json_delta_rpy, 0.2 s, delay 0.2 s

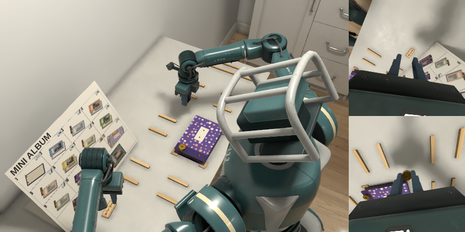R 504 -179 76, 1 0 -100, 30 -95 0, 22. L 328 332 184, -1 0 -100, 73 68 0, 30. Base. Camera -154 524 1149, 46 -44 -77, -70 -71 0

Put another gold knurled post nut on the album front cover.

{"right": {"position": {"x": -36.0, "y": 28.6, "z": -0.3}, "rotation": {"roll": 0.3, "pitch": 0.2, "yaw": 12.8}, "grip": 0.01}}
